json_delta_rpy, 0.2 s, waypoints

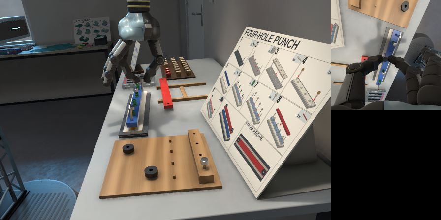R 653 -87 159, -8 -3 -100, -95 -30 9, 11, tips 0 -19 175, 30 100 173, 0 15 178, -30 101 173. Base. Camera 768 -801 360, -7 91 -40, 100 4 -8

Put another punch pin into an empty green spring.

{"arm": {"position": {"x": -26.7, "y": 32.4, "z": 4.9}, "rotation": {"roll": 0.1, "pitch": 0.5, "yaw": 1.5}, "grip": 0.00, "thumb": {"thumb_x": 0.0, "thumb_y": 5.2, "thumb_z": -1.7}, "index": {"index_x": 0.0, "index_y": 0.1, "index_z": -0.1}, "middle": {"middle_x": 0.0, "middle_y": -7.1, "middle_z": -2.8}, "ring": {"ring_x": 0.0, "ring_y": -0.4, "ring_z": 0.2}}}
